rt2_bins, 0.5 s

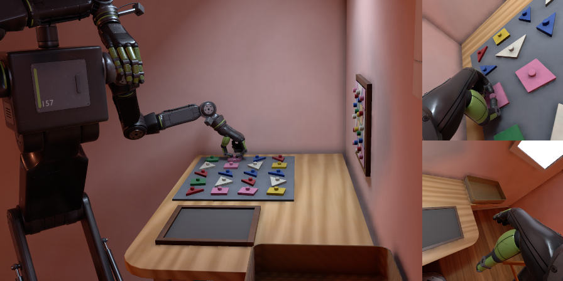R 419 75 1198, 0 0 -100, 100 0 0, 96, tips 15 -12 123, 21 106 124, 4 106 125, -13 107 122, -28 104 102. L 39 669 796, -2 -1 -100, -68 -74 2, 3, tips 17 -33 107, 19 -57 109, 6 -43 74, -10 -40 66, -21 -39 59. Base. Camera 1556 -438 1311, -81 54 -23, 56 83 -6

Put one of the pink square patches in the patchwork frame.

0 128 128 128 128 128 128 0 128 128 128 128 128 128 128 128 128 128 128 128 128 128 128 133 124 142 128 128 123 255 129 125 126 128 131 126 128 128 124 128 128 124 129 127 124 128 128 128
